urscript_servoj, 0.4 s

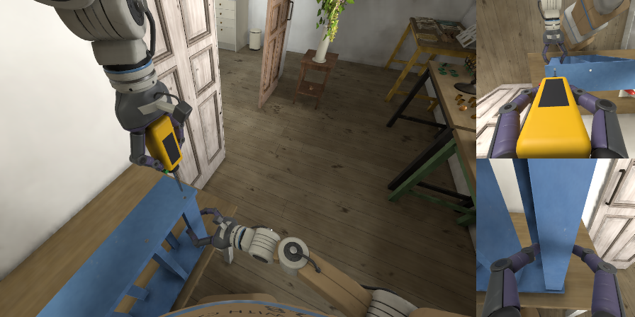R joints 8 2 -47 78 -18 -10 94, 351 121 211, 43 84 -34, 89 -46 0, 48, tips 0 -32 145, 0 33 146. L joints 135 12 -113 101 -68 42 151, 353 128 523, -2 -2 -100, -88 47 1, 34, tips 0 25 145, 0 -26 146. Torso joints 735. Base. Camera 93 -2 802, 66 -2 -75, -4 -100 0
servoj([0.1325, 0.0398, -0.8130, 1.3610, -0.3177, -0.1701, 1.6473]) # right
rq_move(158) # right
set_thumb([0.000, -0.032, 0.145]) # right
set_index([0.000, 0.033, 0.146]) # right
servoj([2.3622, 0.2048, -1.9662, 1.7661, -1.1828, 0.7308, 2.6315]) # left
rq_move(185) # left
set_thumb([0.000, 0.025, 0.145]) # left
set_index([0.000, -0.026, 0.146]) # left
set_torso([0.735])
set_base([0.000, 0.000, 0.0000])

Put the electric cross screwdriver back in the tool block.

servoj([0.1356, 0.0404, -0.8127, 1.3575, -0.3223, -0.1674, 1.6494]) # right
rq_move(113) # right
set_thumb([0.000, -0.043, 0.146]) # right
set_index([0.000, 0.043, 0.146]) # right
servoj([2.3635, 0.2043, -1.9664, 1.7644, -1.1837, 0.7327, 2.6301]) # left
rq_move(215) # left
set_thumb([0.000, -0.012, 0.126]) # left
set_index([0.000, 0.026, 0.114]) # left
